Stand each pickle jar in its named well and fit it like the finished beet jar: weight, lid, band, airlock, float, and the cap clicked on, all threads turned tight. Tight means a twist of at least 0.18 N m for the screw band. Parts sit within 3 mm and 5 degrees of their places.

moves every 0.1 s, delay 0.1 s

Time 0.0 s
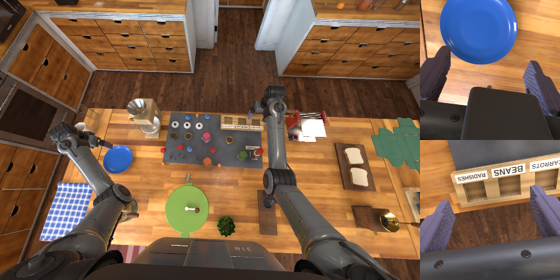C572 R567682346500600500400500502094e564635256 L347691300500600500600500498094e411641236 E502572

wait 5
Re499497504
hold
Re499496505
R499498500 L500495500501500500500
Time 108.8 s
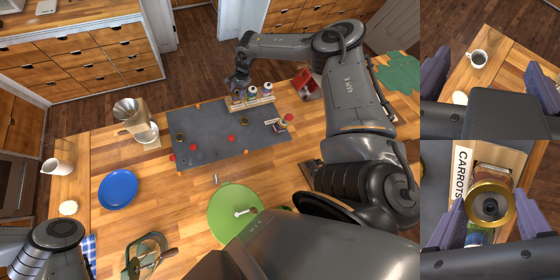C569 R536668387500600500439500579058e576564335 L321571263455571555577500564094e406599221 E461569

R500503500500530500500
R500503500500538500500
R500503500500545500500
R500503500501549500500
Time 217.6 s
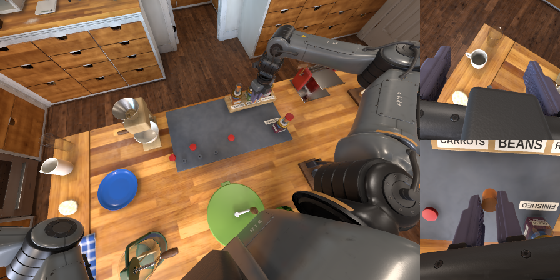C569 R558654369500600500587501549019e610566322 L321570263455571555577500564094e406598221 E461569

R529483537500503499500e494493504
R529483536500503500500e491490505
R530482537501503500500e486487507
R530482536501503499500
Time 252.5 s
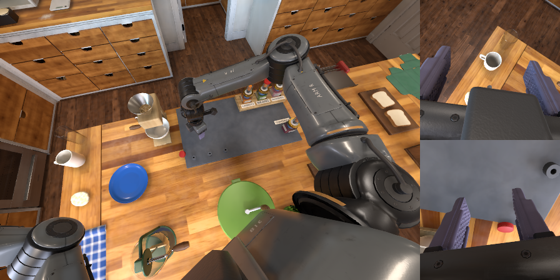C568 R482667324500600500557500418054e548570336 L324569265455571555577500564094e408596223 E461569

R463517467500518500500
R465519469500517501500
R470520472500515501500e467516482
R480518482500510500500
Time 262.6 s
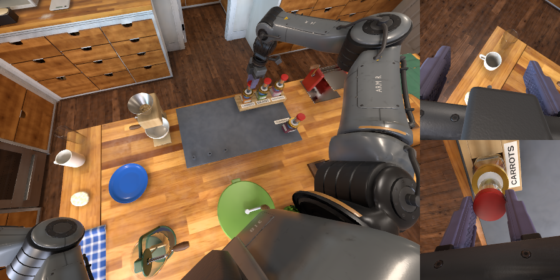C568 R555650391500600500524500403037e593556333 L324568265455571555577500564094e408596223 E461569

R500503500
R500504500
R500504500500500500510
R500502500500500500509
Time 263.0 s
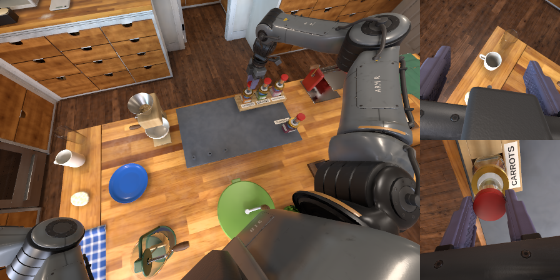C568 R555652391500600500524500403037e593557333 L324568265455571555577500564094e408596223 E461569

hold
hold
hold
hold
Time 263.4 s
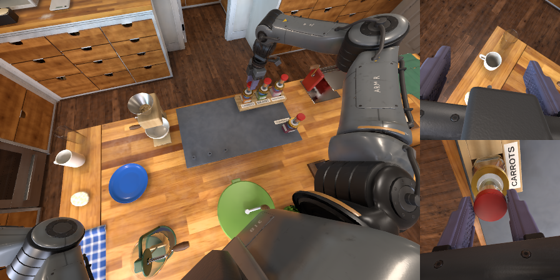C568 R555652391500600500524500403047e593557333 L324568265455571555577500564094e408596223 E461569

R500499500
R500494500
R500487500500500500540
R498476500500500500540
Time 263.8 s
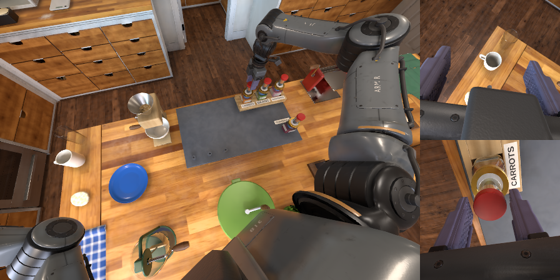C568 R555651391500600500524500403046e593556333 L324568265455571555577500564094e408596223 E461569

R494467498500500500540
R485468496500500500540
R475475493500500500539
R466483491
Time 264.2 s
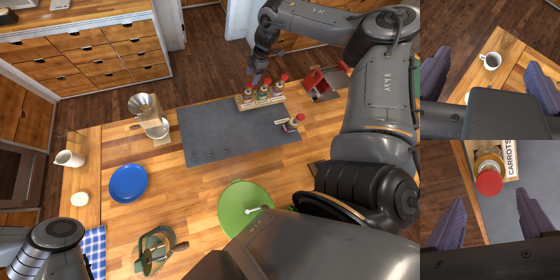C568 R550637390500600500524500403076e592551333 L324568265455571555577500564094e408596223 E461569

R464490490
R472495492
R484497495
R493499498
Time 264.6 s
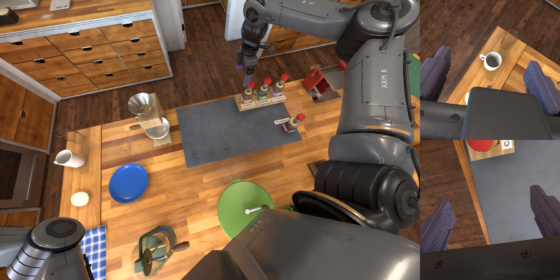C568 R538633387500600500524500403094e586549334 L323568265455570555577500564094e408596223 E461569

hold
R500500500
hold
hold
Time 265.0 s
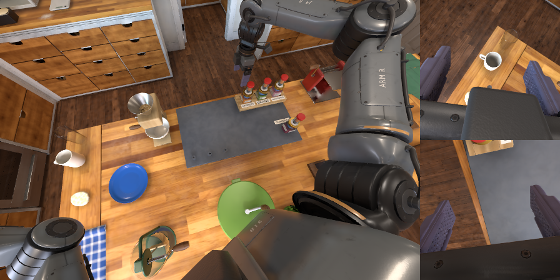C568 R536633386500600500524500403094e585549334 L324568265455571555577500564094e408596223 E461569

hold
hold
hold
hold
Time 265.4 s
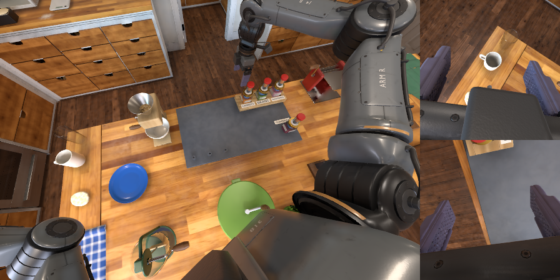C568 R536633386500600500524500403094e585549334 L324568265455571555577500564094e408596223 E461569

hold
hold
hold
hold
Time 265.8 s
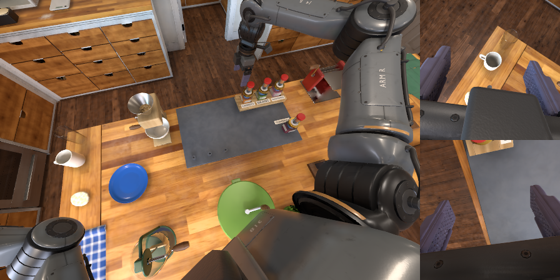C568 R536633386500600500524500403094e585549334 L324568265455571555577500564094e408596223 E461569

done
